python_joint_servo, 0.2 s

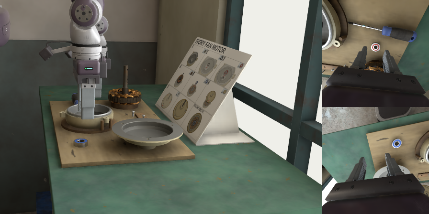R joints 13 32 27 122 4 -2 -16, 324 -248 952, 0 0 -100, 0 100 0, 54. L joints -2 45 32 94 1 9 2, 410 174 889, -1 0 -100, -1 100 0, 45. Torso joints 839. Base. Camera 199 -1208 1238, 29 92 -27, 96 -29 6
right.servo_j([0.219, 0.566, 0.467, 2.133, 0.062, -0.031, -0.281])
right.gripper.move(0.054)
left.servo_j([-0.041, 0.788, 0.560, 1.640, 0.015, 0.163, 0.032])
left.gripper.move(0.045)
torso.move(0.839)
base.move(0.000, 0.000, 0.000)

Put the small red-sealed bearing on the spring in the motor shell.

right.servo_j([0.219, 0.567, 0.466, 2.133, 0.064, -0.031, -0.282])
left.servo_j([-0.043, 0.786, 0.562, 1.643, -0.001, 0.159, 0.050])
